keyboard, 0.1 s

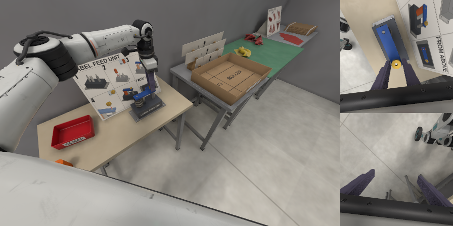R 546 203 58, 0 100 0, -97 0 24, 128. L -102 395 507, 0 100 0, -43 0 90, 35. Camera 545, 0 78 63, 100 0 0

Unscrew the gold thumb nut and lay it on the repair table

L> e12
